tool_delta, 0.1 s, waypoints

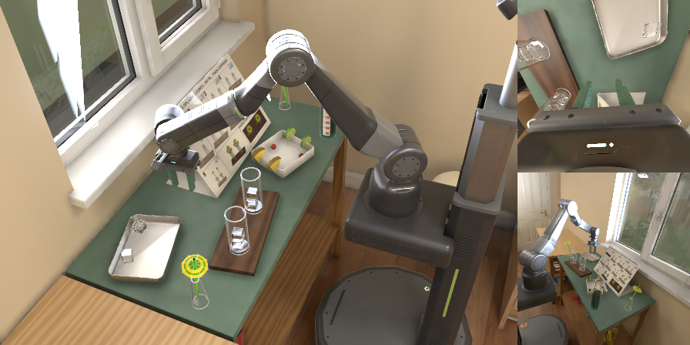R -281 1066 1139, 0 100 1, -93 0 36, 43. Base. Camera 1220, -4 67 74, 100 6 0

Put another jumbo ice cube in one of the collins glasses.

R537559526500501506500 B500499500
